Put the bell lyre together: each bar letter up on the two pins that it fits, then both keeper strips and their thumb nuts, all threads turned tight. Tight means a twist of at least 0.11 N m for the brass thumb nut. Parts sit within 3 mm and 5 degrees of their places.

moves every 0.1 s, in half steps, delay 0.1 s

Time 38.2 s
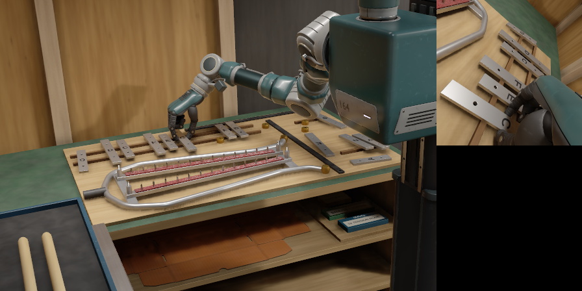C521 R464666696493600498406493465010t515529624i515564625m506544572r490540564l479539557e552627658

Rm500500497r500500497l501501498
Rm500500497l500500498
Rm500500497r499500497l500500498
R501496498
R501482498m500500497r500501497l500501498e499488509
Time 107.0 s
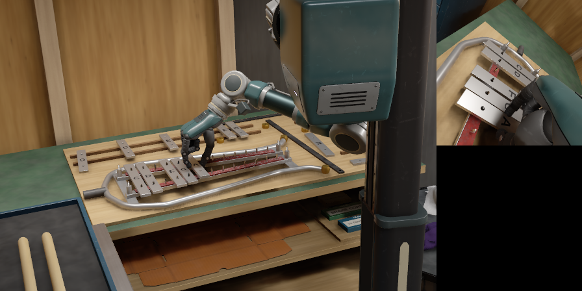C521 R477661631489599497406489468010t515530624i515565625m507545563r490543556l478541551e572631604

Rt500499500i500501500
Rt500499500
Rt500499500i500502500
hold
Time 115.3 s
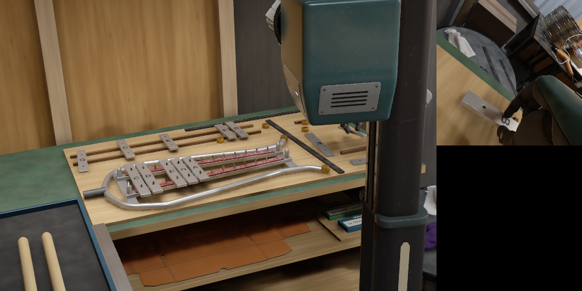C521 R583655676509599493592494539005t516534623i515563625m506544563r490541557l478541551e598613597

R423474465503442499500i502488497r500501499
R423490465503434499500e528474466
R430498469502434501500e533468466
R433500468503432502500i502487496m500501500r500501499l500501500e533462466
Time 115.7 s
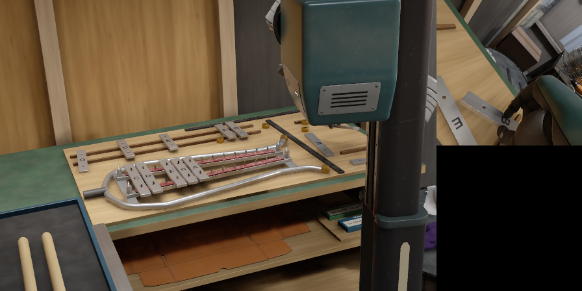C521 R570651670511599499571493570004t516534623i515563625m506544563r490542556l478541551e602610592

R433500468503432502500e537448478
R433498468503432502500e543430491
R433500468501432503500e535440493
R434500469501434503500e519468476
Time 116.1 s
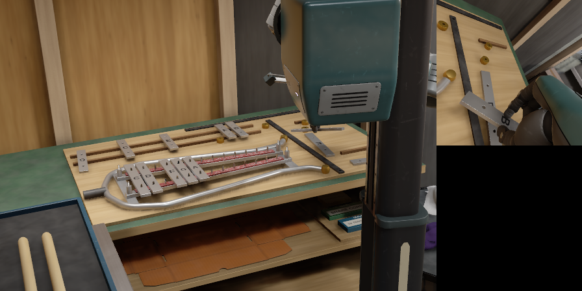C521 R555651664509599506527492596005t516534623i515563625m506545562r490543556l478542551e611597587

R433500468501434503500e509490466
R433498471502432504500e504496467
R433500471502432504500e502498473
R435500472502432504500e502498482
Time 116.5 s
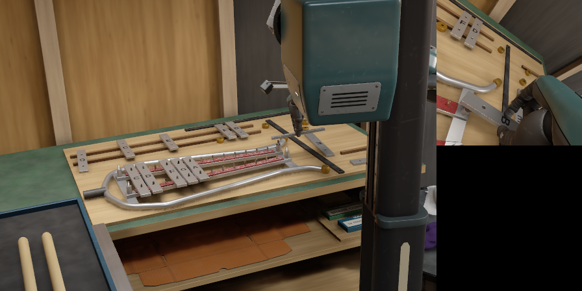C521 R544651659505599509486491599005t516534623i515563625m506545562r490543556l478542551e612596582

R433500471500432504500e501500494
R435500472500434504500t498510497i502486495e500500507
R435498472500434504500e499500521
R435498472501432503500e497498536
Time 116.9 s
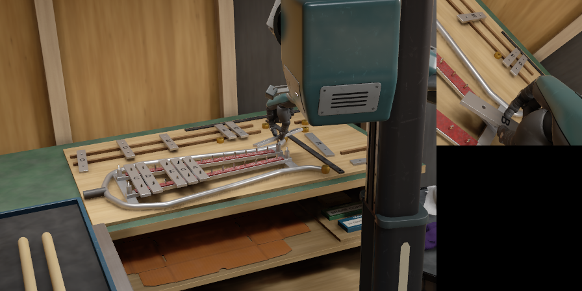C521 R530651653498599510444491582005t515534623i515563625m506545562r490543556l478542551e612596580

R432498473501432503500e496498549
R432500473498432503500e494496564
R432502473498434503500e487502572
R434500474498434503500e476518570
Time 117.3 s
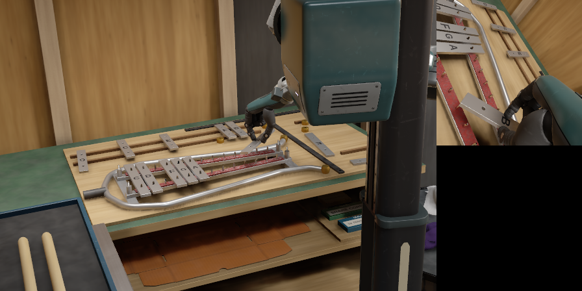C521 R517651647492599507413490548005t515534623i515562625m506545562r490543556l478542551e611596589

R432500473499432502500e463538564
R432498473497432501500e454544568
R428498472497432501500e439554568
R420498470497434501500e421568564
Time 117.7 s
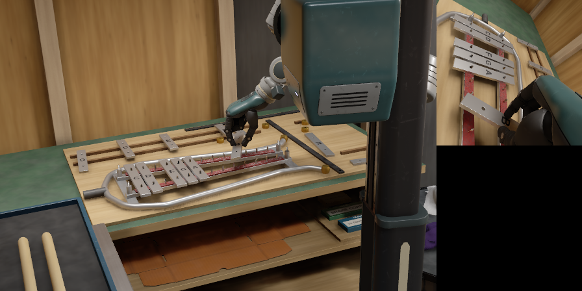C521 R504652642489599501401489503005t515534623i515562625m506545562r490543556l478542551e605602602

R416502465499442502500e408578551
R416510465499458502500e414562546
R433520471497474501500e437540534
R459530482e464520518
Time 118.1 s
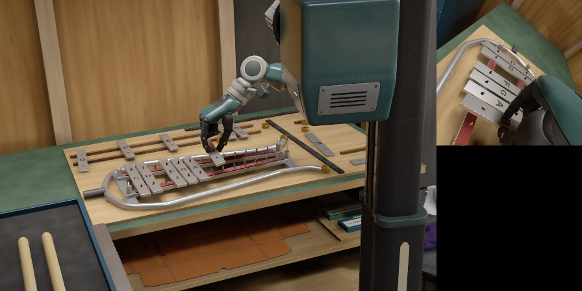C521 R486654635489599495407488467005t515534623i515562625m506545562r490543556l478542551e586617614

R485528491500498500500
hold
hold
hold
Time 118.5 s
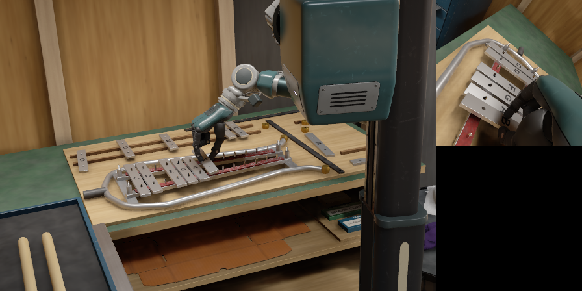C521 R484657634489599495407488466005t515534623i515562625m506545562r490543556l478542551e584618614

R498500499
R498500499499500502500
R500498500492500509500
R502496501486500519500
